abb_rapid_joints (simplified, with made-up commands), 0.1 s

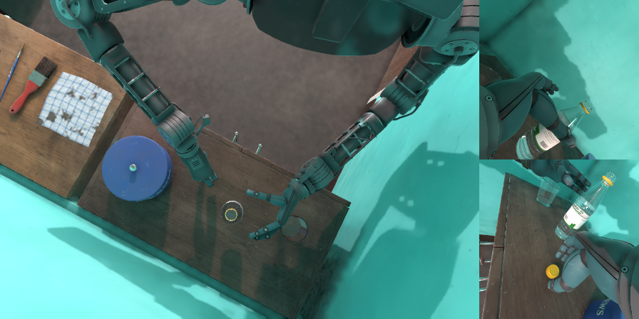R joints 31 72 -66 124 -138 38 -156, 405 -221 38, 0 0 -100, 79 62 0, 52, tips 15 14 124, 24 80 125, 6 80 125, -10 40 66. L joints 0 13 -35 102 22 -2 76, 507 -56 158, 28 -96 1, -96 -28 -7, 96, tips 15 12 123, 21 -106 124, 4 -106 125, -13 -107 122. Torso joints 361. Base. Camera 455 -102 1025, -10 -2 -99, -22 98 0
T_ROB_R: MoveAbsJ [31.2,72.4,-66.4,124.4,-137.6,37.6,-155.6], v10, fine, tool0;
T_ROB_R: g_MoveTo 51.6;
T_ROB_R: Set_thumb [15.0,13.5,124.2];
T_ROB_R: Set_index [23.7,79.9,125.2];
T_ROB_R: Set_middle [6.4,80.2,125.1];
T_ROB_R: Set_ring [-10.1,40.3,66.2];
T_ROB_L: MoveAbsJ [0.1,13.4,-34.7,102.5,22.5,-1.9,75.9], v10, fine, tool0;
T_ROB_L: g_MoveTo 96.0;
T_ROB_L: Set_thumb [15.0,12.0,123.1];
T_ROB_L: Set_index [21.1,-105.7,124.2];
T_ROB_L: Set_middle [4.0,-106.2,125.3];
T_ROB_L: Set_ring [-12.5,-106.9,121.5];
Set_torso [361.2];
Set_base [0.0,0.0,0.0];

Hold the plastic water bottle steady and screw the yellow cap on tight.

T_ROB_R: MoveAbsJ [31.2,72.4,-66.3,124.4,-137.6,37.6,-155.6], v10, fine, tool0;
T_ROB_R: g_MoveTo 51.5;
T_ROB_R: Set_thumb [15.2,13.7,124.2];
T_ROB_R: Set_index [23.7,80.1,125.2];
T_ROB_R: Set_ring [-10.1,40.3,65.8];
T_ROB_L: MoveAbsJ [0.1,13.3,-34.6,102.6,22.4,-2.0,75.9], v10, fine, tool0;
Set_base [-0.2,0.1,0.0];
